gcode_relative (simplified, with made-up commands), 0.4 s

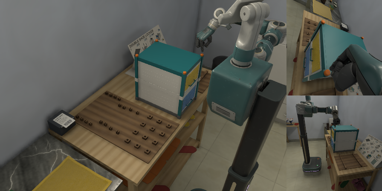R 430 -413 1179, 0 0 -100, 39 92 0, 0, tips 21 44 80, 17 48 125, 6 44 75, -10 40 67, -22 38 60. Base. Camera -242 897 2010, 51 -58 -64, -75 -66 0

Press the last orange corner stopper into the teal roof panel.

G91 G1 X1.4 Y-4.6 Z-10.7
